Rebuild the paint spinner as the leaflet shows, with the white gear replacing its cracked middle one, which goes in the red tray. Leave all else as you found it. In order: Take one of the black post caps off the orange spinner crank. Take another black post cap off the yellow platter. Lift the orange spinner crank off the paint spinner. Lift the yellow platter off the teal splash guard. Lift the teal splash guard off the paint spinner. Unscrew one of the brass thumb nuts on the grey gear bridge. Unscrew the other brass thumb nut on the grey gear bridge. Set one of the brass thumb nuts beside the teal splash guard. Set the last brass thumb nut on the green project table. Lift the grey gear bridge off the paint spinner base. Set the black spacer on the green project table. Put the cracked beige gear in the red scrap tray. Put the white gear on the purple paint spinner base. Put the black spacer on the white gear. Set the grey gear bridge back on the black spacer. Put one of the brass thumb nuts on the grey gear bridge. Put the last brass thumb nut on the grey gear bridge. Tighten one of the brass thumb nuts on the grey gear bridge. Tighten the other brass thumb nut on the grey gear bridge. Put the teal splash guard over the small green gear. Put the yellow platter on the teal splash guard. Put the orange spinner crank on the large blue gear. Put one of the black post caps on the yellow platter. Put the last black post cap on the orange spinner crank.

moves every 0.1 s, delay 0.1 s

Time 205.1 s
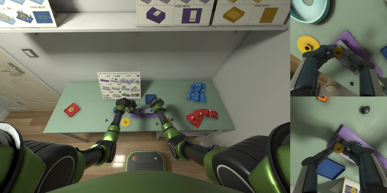C557 R530725363499600500420500440019t500480645i512517646m488516646e546648272 L468726362499600499580501561019t500519645i512483647m488483646e446650267 E500557

R500499499500573499500t500511496m500493497 L499499498500574499500t500487496i500510497m500508498
R500499499499575499500t500512496i500491497m500492497 L499499498500576499500t500487495i500511497
R500499499499575499500t500513495i500490496m500491496 L499499499499576499500
R500499499499575499500i500490497m500492497 L499499499499576499500
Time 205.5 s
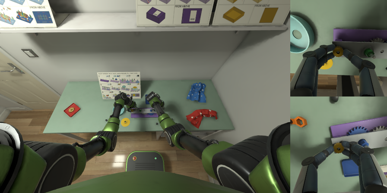C557 R530726363500600501401499515018t500480645i512516646m488515646e541643286 L468726361498600501599502485018t500519645i512483647m488483646e446647278 E500557

R499499499499575500500 L499499499498575499500
R499499499499575500500i500491497 L499498499498575500500
R499499500499575501500 L499498499498575500500
R499498500499575501500 L499498499498576500500
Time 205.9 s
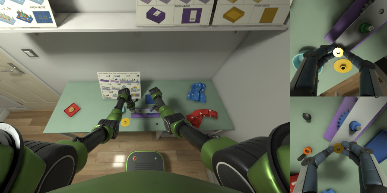C557 R530726363501600501444499583018t500480645i512515646m488515646e540635299 L468726361500600502556502417018t500519645i512484647m488484646e449640293 E500557

R499498500499575501500 L499499499499576501500
R499498500499575501500 L499499499499576501500
R499499500499575501500 L499499499499576501500
R499499500500575502500 L499498500499576501500
